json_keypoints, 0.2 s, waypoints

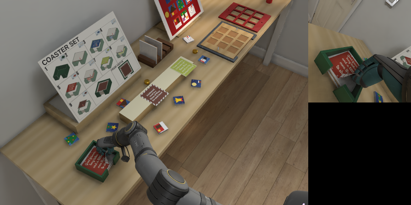R 633 100 44, 12 8 -99, 81 56 14, 4, tips 14 29 103, 17 47 104, 4 45 104. Base. Camera 30 374 1094, 49 -43 -76, -66 -75 0
{"arm": {"points": [618.7, 90.2, 162.6, 623.4, 92.7, 42.2, 643.0, 106.3, 45.6], "thumb": [13.5, 29.5, 103.4], "index": [17.2, 46.8, 104.3], "middle": [4.4, 45.5, 104.2]}, "base": [0.0, 0.0, 0.000]}

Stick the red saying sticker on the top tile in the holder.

{"arm": {"points": [618.9, 90.0, 162.7, 618.7, 89.1, 41.4, 648.3, 109.5, 46.6], "thumb": [12.5, 22.0, 104.4], "index": [17.1, 51.4, 105.2], "middle": [3.9, 51.3, 105.0]}}
